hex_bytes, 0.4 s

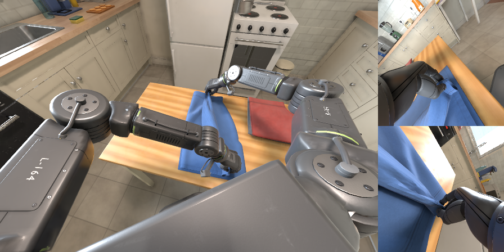R 128 502 579, 3 97 26, -97 -4 25, 0, tips 16 44 99, 19 56 106, 1 49 104, -10 45 102, -24 46 92. L 145 492 139, 1 100 0, -99 1 17, 0, tips 15 -40 101, 17 -52 106, 3 -49 105, -10 -44 102, -23 -45 92. Base. Head -22 55. Camera 540, 0 82 57, 100 0 0

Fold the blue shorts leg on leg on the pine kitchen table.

80E7EF8277EB8087A2FFF8008008008008008008008008008008008008008008008007DF88F800800800FFF8037ED7F980080080080080080080480E7FF7FF80C800800800800800800
